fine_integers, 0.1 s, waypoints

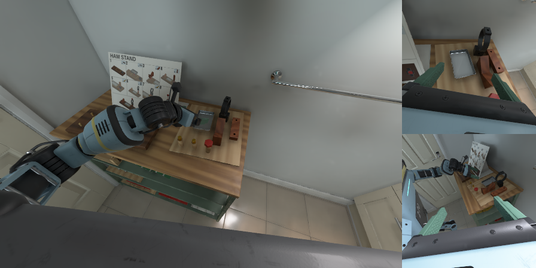R 328 -319 370, 36 82 -45, 90 -43 -6, 110. L 592 81 156, 69 -41 -60, -52 -85 -1, 110. Base. Camera 181 8 528, 64 7 -77, 11 -99 0
32844,-31895,37006,-19291,-11667,-11409,11000,59204,8128,15567,25208,-7145,12702,11000,0,0,0

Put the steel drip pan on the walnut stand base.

32870,-31912,36926,-19316,-11660,-11398,11000,62295,7459,13567,26467,-5896,11590,11000,-1,-2,-7
